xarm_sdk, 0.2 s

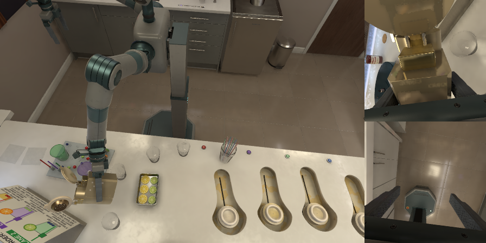R 621 2 396, 0 0 -100, 0 -100 0, 128. L 174 872 197, -2 69 -73, 44 -65 -62, 86. Base. Camera -222 1100 1202, 4 -55 -83, -100 -9 1
right.set_servo_cartesian([621.1, 1.8, 396.2, 179.9, 0.1, 0.0])
right.set_gripper_position(850)
left.set_servo_cartesian([174.3, 872.3, 197.1, -139.5, -16.8, 20.6])
left.set_gripper_position(570)
base.move(0.0, 0.0, 0.0)

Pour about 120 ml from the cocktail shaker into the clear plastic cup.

right.set_servo_cartesian([620.9, 1.4, 396.3, 179.9, 0.1, 0.0])
left.set_servo_cartesian([162.6, 853.2, 181.7, -138.9, -15.7, 20.4])
left.set_gripper_position(503)
